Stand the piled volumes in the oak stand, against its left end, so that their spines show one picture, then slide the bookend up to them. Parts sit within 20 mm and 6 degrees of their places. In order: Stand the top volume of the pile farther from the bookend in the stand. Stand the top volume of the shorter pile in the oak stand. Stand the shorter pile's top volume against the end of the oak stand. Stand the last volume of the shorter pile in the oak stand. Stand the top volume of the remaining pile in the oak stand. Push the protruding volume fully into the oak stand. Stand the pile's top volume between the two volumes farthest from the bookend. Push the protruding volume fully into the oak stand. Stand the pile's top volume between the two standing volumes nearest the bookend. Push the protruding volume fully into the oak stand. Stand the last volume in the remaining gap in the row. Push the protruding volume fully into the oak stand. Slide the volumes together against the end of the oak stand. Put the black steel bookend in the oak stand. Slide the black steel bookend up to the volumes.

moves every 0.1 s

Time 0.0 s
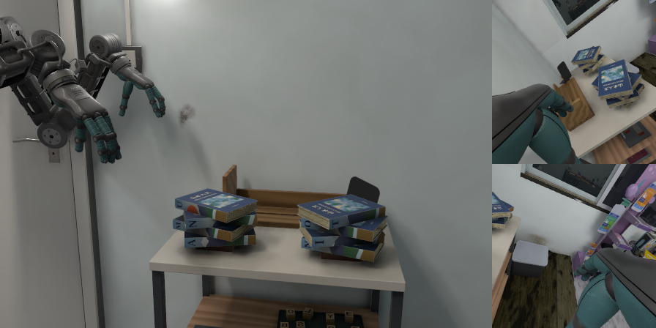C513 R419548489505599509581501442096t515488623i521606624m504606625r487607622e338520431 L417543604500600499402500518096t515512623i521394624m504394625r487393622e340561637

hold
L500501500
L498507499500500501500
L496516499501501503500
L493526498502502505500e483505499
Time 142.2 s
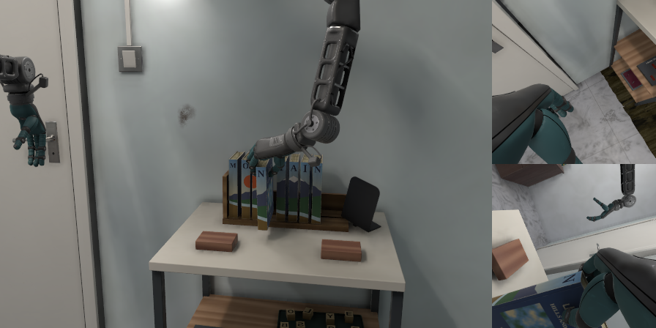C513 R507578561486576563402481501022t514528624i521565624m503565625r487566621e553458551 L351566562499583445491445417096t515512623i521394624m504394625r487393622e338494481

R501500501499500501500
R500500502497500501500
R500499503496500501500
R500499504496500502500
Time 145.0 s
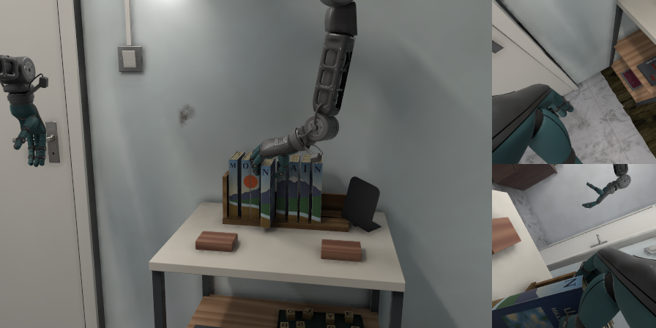C513 R510584581482582554403477502041t514519624i521574625m504574625r488577622e552460557 L351566562499583445491445417096t515512623i521394624m504394625r487393622e338494481

R494505468
R496510465500501498500
R498518467500503496500
R502530473501505493500
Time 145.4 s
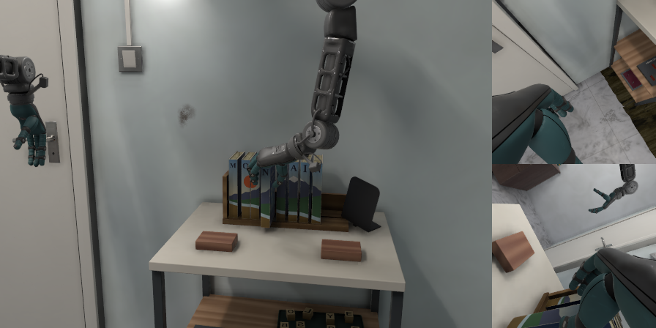C513 R508588567485582555402480504041t514519624i521574625m504574625r488575622e551464551 L351566562499583445491445417096t515512623i521394624m504394625r487393622e338494481

R505541480501507490500
R508546486501508488500
R509547492501508488500
R508542502500506491500
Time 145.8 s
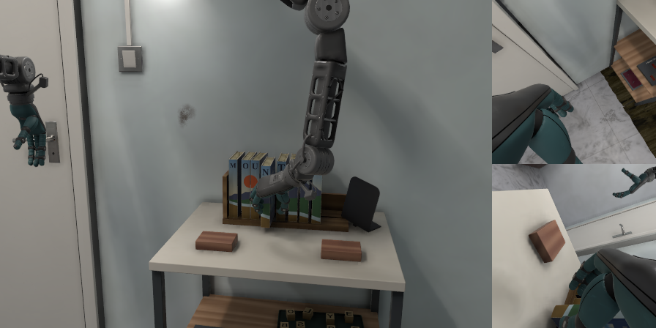C513 R512607561504582557401495515041t514519624i521574625m504574625r488575622e542479542 L351566562499583445491445417096t515512623i521394624m504394625r487393622e338494481

R506534512500504495500
R506524519
R505515520
R505505521
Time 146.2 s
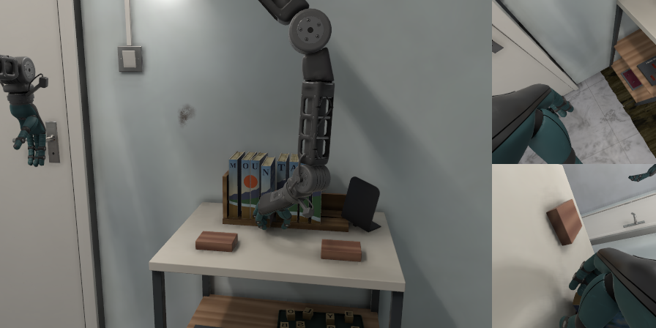C513 R514619567509582557402499518041t514519624i521574625m504575625r488575622e533489544 L351566562499583445491445417096t515512623i521394624m504394625r487393622e338494481

R504498522
R504494523
R505493524
R505495522
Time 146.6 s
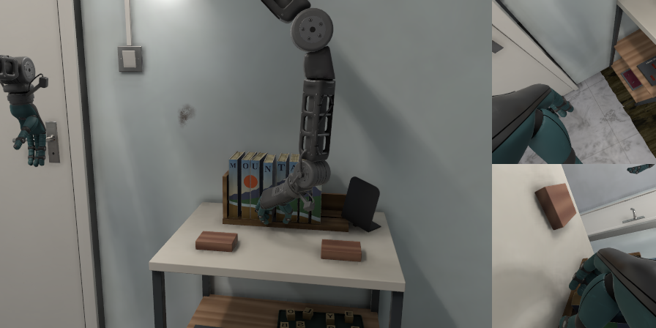C513 R516617577510582557402499518041t514519624i521574625m504575625r488575622e536487548 L351566562499583445491445417096t515512623i521394624m504394625r487393622e338494481

R503498518
R501500512
R501501508
hold
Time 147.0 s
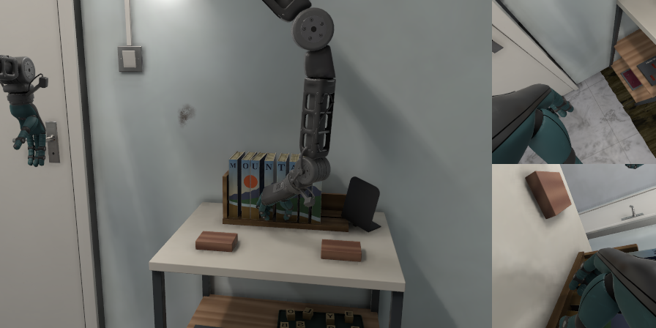C513 R517617582509582557402499518041t514519624i521574625m504575625r488574621e536486551 L351566562499583445491445417096t515512623i521394624m504394625r487393622e338494481

hold
Rr498501501
hold
R502499503
R501496501500501499500
R501491499
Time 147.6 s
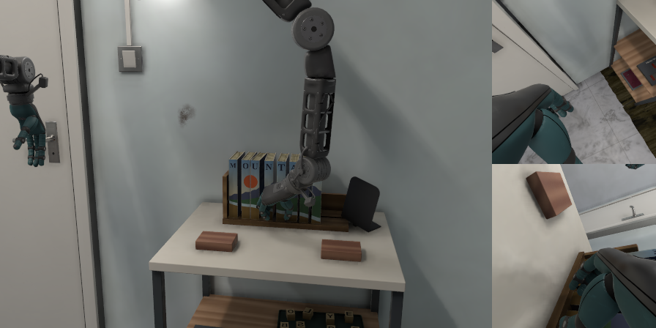C513 R517616582510582557402500517041t514519624i521574625m504574625r488575622e537486550 L351566562499583445491445417096t515512623i521394624m504394625r487393622e338494481

R502483493500501499500
R504478486500502498500
R513477480500505496500
R523479478500508493500r501500500
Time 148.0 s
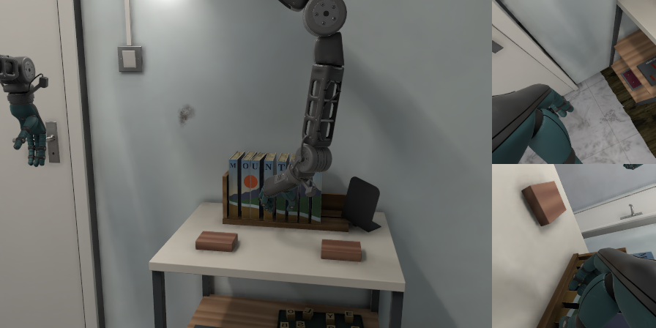C513 R520608576515581556402503522041t514519624i521574625m504575625r486575622e544477548 L351566562499583445491445417096t515512623i521394624m504394625r487393622e338494481

R536483478500512489500e512478482
R545488478500515486500
R550490478501516484500
R551491479501516483500
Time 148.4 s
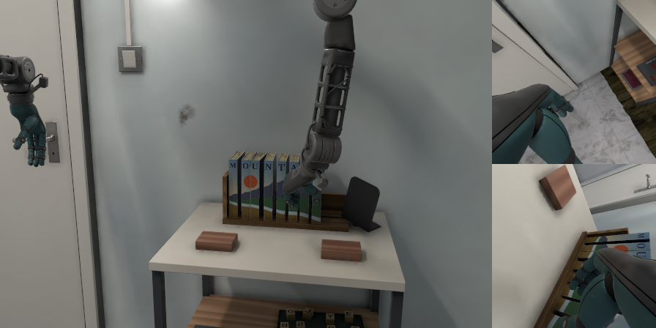C513 R539602567542576550411521541041t514519624i521574625m504575625r487575622e548468541 L351566562499583445491445417096t515512623i521394624m504394625r487393622e338494481

R553492479500517483500
R553493480500517484500
R547493482501515485500
R540494484501513487500
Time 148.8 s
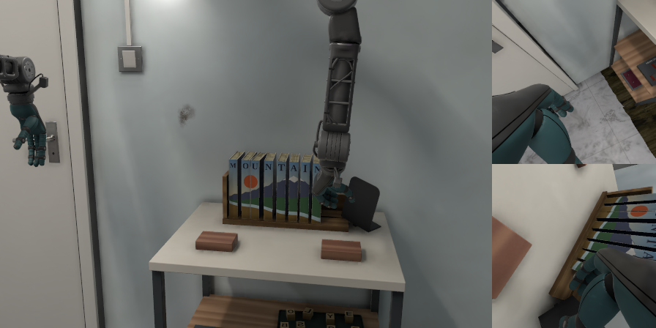C513 R560598559566565538428538558041t514519624i521574625m504575625r487575622e548466535 L351566562499583445491445417096t515512623i521394624m504394625r487393622e338494481

R529496488500509491500
R518497493500506494500
R509499497
R502500499500501499500
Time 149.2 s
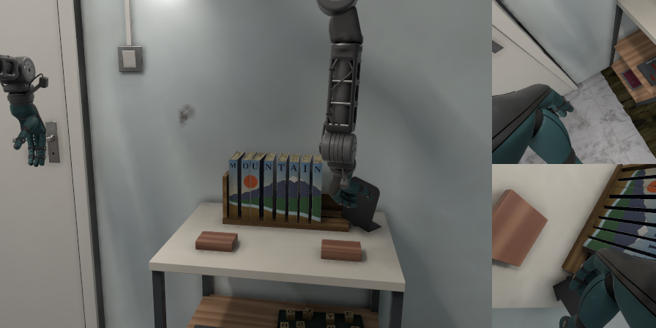C513 R571596554578556530441546567041t514519624i521574625m504575625r487575622e547467533 L351566562499583445491445417096t515512623i521394624m504394625r487393622e338494481

hold
hold
R500500500t501501500
Rt516508501i500511501m500504501
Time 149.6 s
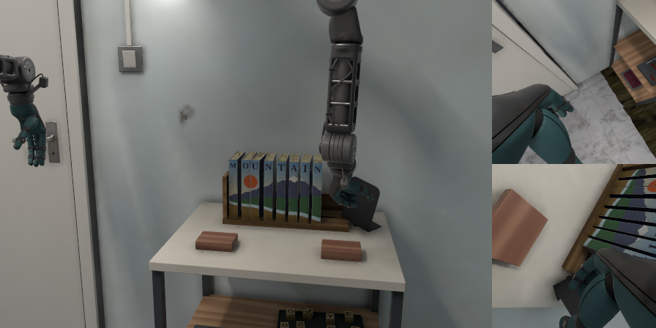C513 R572596554578555530442546567040t515519624i521575625m504575625r487575622e547467533 L351566562499583445491445417096t515512623i521394624m504394625r487393622e338494481

Rt540526494i502534496m500521503r499512501
Rt551546478i504556482m500555495r498529499
Rt537561462i505552475m501568479r496557485
Rt503562455i503533478m501552475r496552480
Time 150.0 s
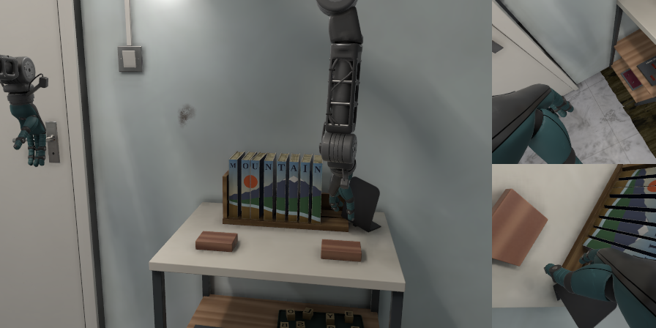C513 R572596554578555530442546567048t573573597i526633607m504637616r484620617e547467533 L351566562499583445491445417096t515512623i521394624m504394625r487393622e338494481

Rt488541469i502514488r497536478
Rt486519487i501507493m500509491r499515487
Rt492506496r500507493
R500501501r500503497
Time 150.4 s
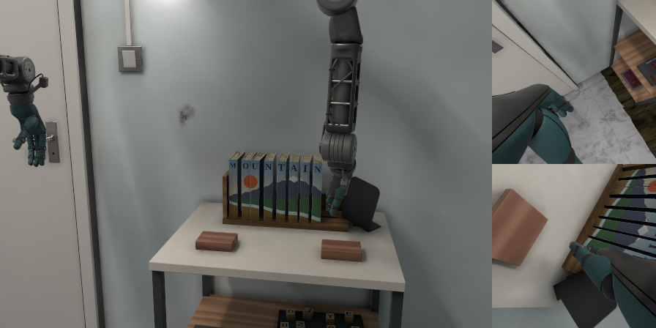C513 R572596554578555530442546567031t558603575i527644597m504653602r482645598e547467533 L351566562499583445491445417096t515512623i521394624m504394625r487393622e338494481

R501503505
R502506511t496502499
R504511520t496503499
R505515527t498501501
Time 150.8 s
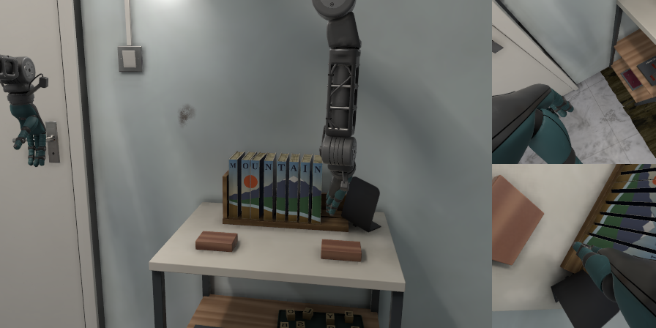C513 R573600560578555530442546567028t553605574i527644596m504653602r482645598e546469534 L351566562499583445491445417096t515512623i521394624m504394625r487393622e338494481

R505516532t500500501
R505515533
R505512534t501500500
R503510532t502499500
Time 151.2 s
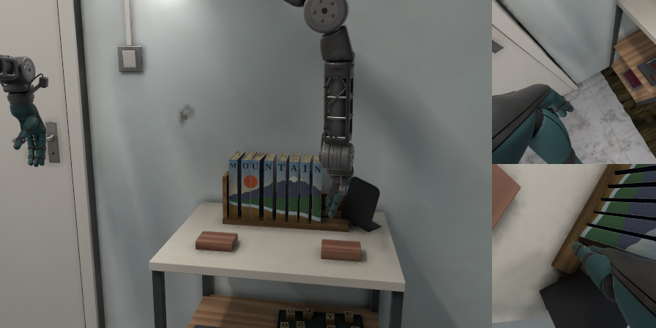C513 R575606575578555530442546567029t555604574i527644596m504653602r482645598e543476538 L351566562499583445491445417096t515512623i521394624m504394625r487393622e338494481

R499508529
R494506523500500501500
R487505517500499503500
R483503512500498503500
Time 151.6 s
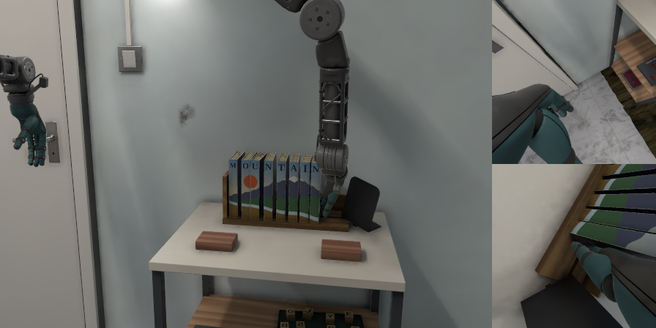C513 R571609584576557530440545566030t556604575i527644596m504653603r482645598e541479542 L351566562499583445491445417096t515512623i521394624m504394625r487393622e338494481

R479503509500498503500
R478503507501499504500
R477503506501499504500
R477502505500499503500
